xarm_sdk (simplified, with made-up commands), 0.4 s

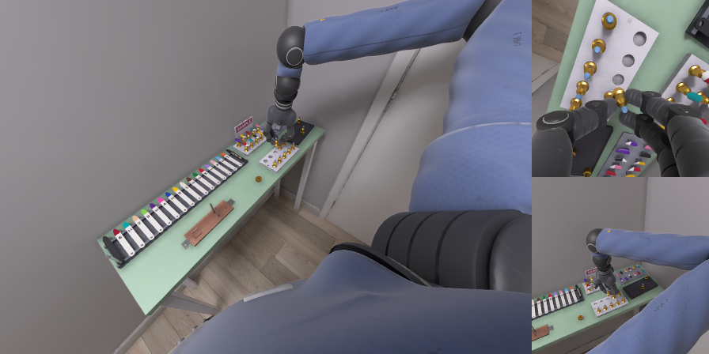R 672 -344 82, 21 -2 -98, 64 76 12, 3, tips 0 -14 176, 15 14 179, -15 9 177. Base. Camera 125 -38 571, 58 -27 -77, -42 -91 0
arm.set_servo_cartesian([671.8, -344.0, 81.8, 173.2, 10.1, 139.1])
arm.set_gripper_position(19)
arm.move_thumb(0.0, -14.3, 176.5)
arm.move_index(15.2, 14.3, 179.2)
arm.move_middle(-15.2, 9.0, 177.4)
base.move(0.0, 0.0, 0.0)

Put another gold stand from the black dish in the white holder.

arm.set_servo_cartesian([669.6, -338.6, 59.2, 173.3, 9.7, 139.4])
arm.set_gripper_position(0)
arm.move_thumb(0.0, -10.6, 175.0)
arm.move_index(15.2, 8.6, 177.4)
arm.move_middle(-15.2, 9.7, 177.4)
